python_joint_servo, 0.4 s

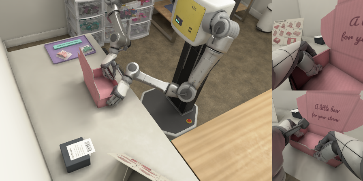R joints 49 48 -83 116 16 -47 109, 562 -39 54, -9 48 -87, 100 6 -7, 0, tips 17 42 134, 25 56 135, 7 55 134, -11 54 130. L joints 25 14 -52 88 -36 -87 126, 662 108 38, 63 -8 -78, -46 -84 -29, 5, tips 16 -33 132, 20 -57 134, 7 -50 134, -11 -53 132. Torso joints 767. Base. Camera 1047 842 1095, -41 -52 -75, -86 50 11
right.servo_j([0.856, 0.845, -1.449, 2.016, 0.287, -0.822, 1.894])
right.gripper.move(0.000)
right.move_thumb(0.017, 0.042, 0.134)
right.move_index(0.025, 0.056, 0.135)
right.move_middle(0.007, 0.055, 0.134)
right.move_ring(-0.011, 0.054, 0.130)
left.servo_j([0.428, 0.239, -0.911, 1.534, -0.627, -1.518, 2.201])
left.gripper.move(0.005)
left.move_thumb(0.016, -0.033, 0.132)
left.move_index(0.020, -0.057, 0.134)
left.move_middle(0.007, -0.050, 0.134)
left.move_ring(-0.011, -0.053, 0.132)
torso.move(0.767)
base.move(0.000, 0.000, 0.000)

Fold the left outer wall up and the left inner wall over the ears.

right.servo_j([0.847, 0.835, -1.457, 1.996, 0.285, -0.816, 1.889])
right.move_thumb(0.021, 0.077, 0.115)
right.move_index(0.020, 0.035, 0.124)
right.move_middle(0.006, 0.048, 0.130)
right.move_ring(-0.011, 0.052, 0.129)
left.servo_j([0.430, 0.243, -0.913, 1.533, -0.625, -1.509, 2.199])
left.gripper.move(0.006)
left.move_thumb(0.016, -0.032, 0.132)
left.move_index(0.019, -0.058, 0.134)
torso.move(0.766)
